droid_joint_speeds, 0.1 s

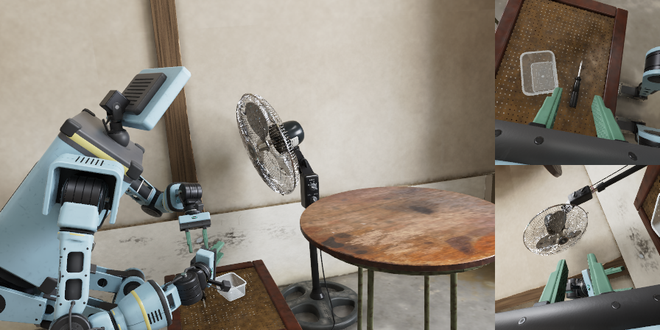R joints 26 25 -8 120 -70 37 -163, 473 -130 599, 56 82 9, -11 18 -98, 30. L joints 71 32 -50 126 -122 84 -22, 418 40 541, 0 -53 -85, -100 -1 0, 45. Torso joints 137. Camera 333 -1392 1176, 19 95 -24, 97 -21 -8

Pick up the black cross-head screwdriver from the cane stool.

[0.01, -0.01, 0.03, 0.08, -0.02, 0.00, 0.01, 0.73, 0.06, 0.02, -0.01, 0.11, -0.03, 0.03, 0.07, 0.59, -0.090]
